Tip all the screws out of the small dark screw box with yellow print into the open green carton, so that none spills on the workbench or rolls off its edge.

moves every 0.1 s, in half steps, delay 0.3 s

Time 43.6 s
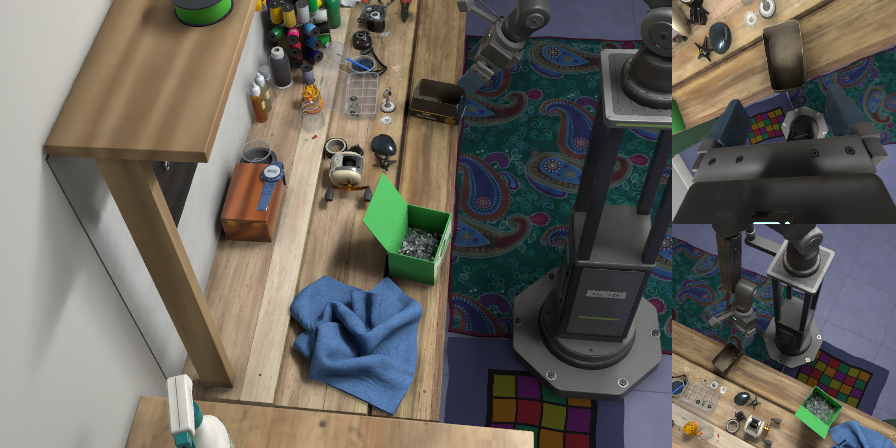C552 R541782561447584514536507593094

hold
hold
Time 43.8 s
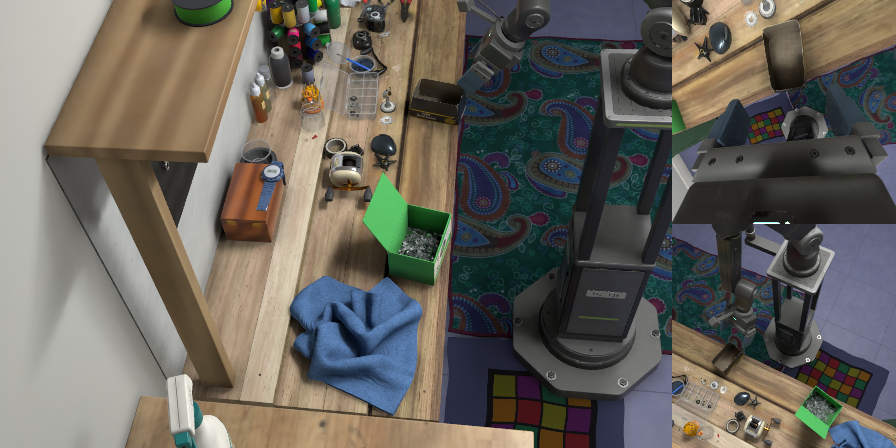C552 R540782561447584514536507593094

hold
hold
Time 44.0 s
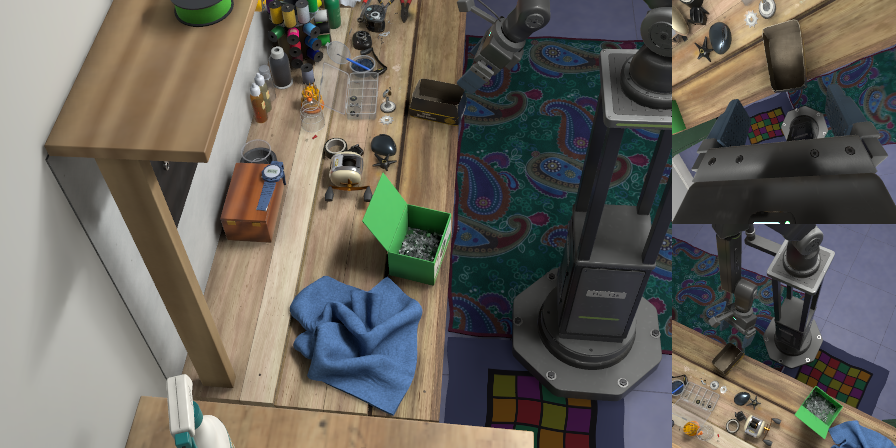C552 R540782561447584514536507593094

done
